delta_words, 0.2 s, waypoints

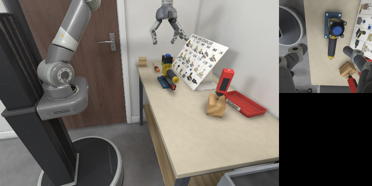R 143 185 853, 0 100 0, 99 0 15, 83, tips 0 -54 176, 30 121 160, 0 52 178, -30 123 158. Base. Camera 1295, -1 54 84, 100 1 0

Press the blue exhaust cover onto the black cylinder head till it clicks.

R left 33 up 20 near 28 tipaway 0 open 1t500499499i500504496m500500500r500502498 B500500500
